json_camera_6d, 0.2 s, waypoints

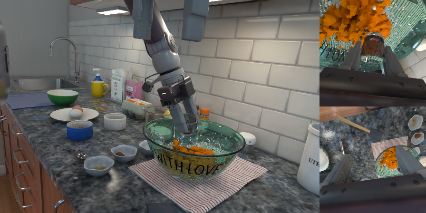R 7 -106 309, -8 97 25, -65 -24 72, 94. L 79 48 606, 35 92 18, 64 -37 68, 48. Camera 322, 8 -97 -25
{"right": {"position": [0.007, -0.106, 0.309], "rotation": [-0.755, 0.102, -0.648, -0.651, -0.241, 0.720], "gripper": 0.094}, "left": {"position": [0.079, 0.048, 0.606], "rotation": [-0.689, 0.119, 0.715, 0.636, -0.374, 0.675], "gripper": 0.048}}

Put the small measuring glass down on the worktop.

{"right": {"position": [0.007, -0.106, 0.309], "rotation": [-0.755, 0.103, -0.648, -0.651, -0.240, 0.720], "gripper": 0.094}, "left": {"position": [0.069, 0.037, 0.609], "rotation": [-0.753, 0.215, 0.622, 0.545, -0.326, 0.773], "gripper": 0.035}}
